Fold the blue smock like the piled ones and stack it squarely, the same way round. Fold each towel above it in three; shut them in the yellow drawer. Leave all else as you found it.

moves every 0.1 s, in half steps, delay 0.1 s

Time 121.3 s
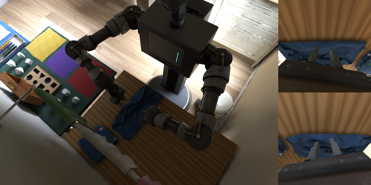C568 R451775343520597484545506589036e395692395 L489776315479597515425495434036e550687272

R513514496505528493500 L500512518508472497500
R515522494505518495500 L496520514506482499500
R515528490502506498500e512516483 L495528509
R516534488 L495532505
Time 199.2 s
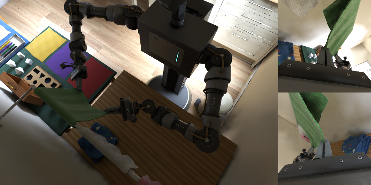C568 R404700337515502401429570490003e387683466 L442700308401502490491430571003e559693270

R528494534529500477500 L526494535529500477500e494392499
R528496536531500478500 L528494536529500475500e489378507
R528494538531500478500 L528496536529500475500e488374515
R528494536529500477500 L528496536529500475500e485376524
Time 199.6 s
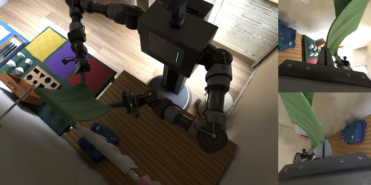C568 R409699344517518403440580504003e389678473 L447699315402517492481421558003e558674269

R528494536529498479500 L528496536529500475500e486378531
R528492534529498479500 L528492534529500477500e490390535
R526488533527500481500 L528490534527498479500e494404535
R528486534525500481500 L528488534525498479500e498416534
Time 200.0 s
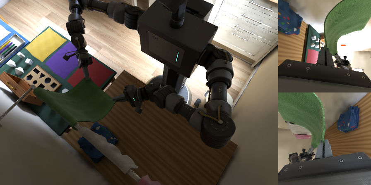C568 R415697352521535409453586522003e391675477 L453697323406535497467414540003e556651275

R528486536525500481500 L528486536525500481500e502428532
R526486535524500483500 L526486535525500481500
R528486534524500483500 L528486536525500481500
R528484534522500483500 L528484534523500481500
